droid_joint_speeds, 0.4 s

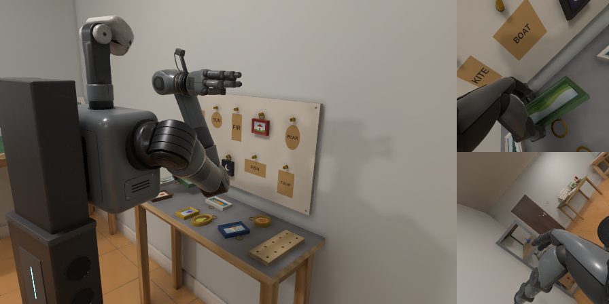R joints 51 0 -21 130 -116 -111 85, 288 -258 571, 62 -78 0, -78 -62 0, 96, tips 17 -10 123, 29 104 124, 6 104 124, -13 40 66. L joints 48 68 -69 99 45 -40 44, 650 273 71, 5 7 -100, -97 25 -3, 54, tips 16 -11 123, 27 -81 125, 6 -82 124, -13 -41 58. Torso joints 588. Base. Camera -431 -726 596, 80 54 -26, 56 -83 2

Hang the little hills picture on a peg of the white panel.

[0.00, 0.00, 0.00, 0.00, 0.00, 0.00, 0.00, 0.00, 0.000, 0.000, 0.000, 0.000, 0.000, 0.000, 0.000, 0.000, 0.000, 0.000, 0.000, 0.000, -0.01, 0.26, 0.03, 0.32, -0.27, 0.18, -0.30, 0.58, 0.003, -0.001, 0.000, 0.000, 0.000, 0.000, 0.000, 0.000, 0.000, 0.000, -0.003, -0.001, 0.000, 0.000, 0.000, 0.000]
